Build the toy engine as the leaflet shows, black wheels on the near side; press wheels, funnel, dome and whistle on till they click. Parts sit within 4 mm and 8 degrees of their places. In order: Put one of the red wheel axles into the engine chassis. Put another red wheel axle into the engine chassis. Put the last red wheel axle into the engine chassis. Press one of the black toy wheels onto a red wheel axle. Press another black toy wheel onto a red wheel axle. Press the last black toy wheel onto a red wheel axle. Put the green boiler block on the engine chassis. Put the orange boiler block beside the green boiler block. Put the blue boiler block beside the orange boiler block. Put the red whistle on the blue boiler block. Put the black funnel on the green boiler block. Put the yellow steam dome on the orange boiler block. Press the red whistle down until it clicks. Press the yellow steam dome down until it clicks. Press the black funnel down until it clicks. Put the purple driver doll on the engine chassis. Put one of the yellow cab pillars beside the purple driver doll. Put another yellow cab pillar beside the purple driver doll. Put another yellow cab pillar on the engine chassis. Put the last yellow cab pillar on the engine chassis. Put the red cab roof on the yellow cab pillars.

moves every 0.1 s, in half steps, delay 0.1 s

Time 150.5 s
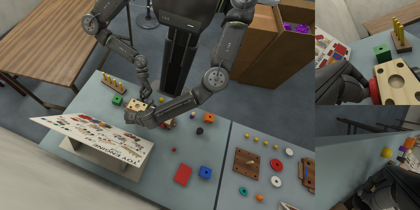C562 R488687357455547424589534468000t515541601i523541605m506538553r491536547l482535543e428630431 L478686332504594534599500489000t509459603i514454606m506463554r492464548l482465544e561617342

R508492516t501506498 L498492489m500500499
Rt502503499i496496498m500500499r500500499l500500499
Rt501496502i495503501
Ri496502501m500500502r500500501l501499501
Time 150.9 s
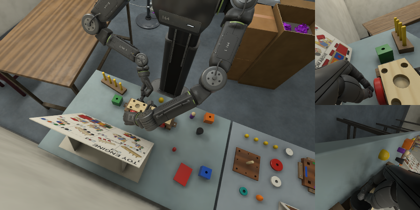C562 R489686359455546424588534468000t511544601i519536603m506538553r491536547l482535543e428630432 L477685331504594534599500488000t509460603i514455605m506462553r492464547l482465543e559617342

Rt503497501m500499503r500499503l501499502
R504498501i501500500m500499504l501499503 L503498500t504495498i501508497m500499498r500499498l500499499
R506498502t504496501i500502501m500499503r500499503 Lt504499499i501504499m499500500r499500500l501500500
Rt504497501i501502501m500500504r500499503l500499503 L503498500i501503499m500501502r500501502l501501502
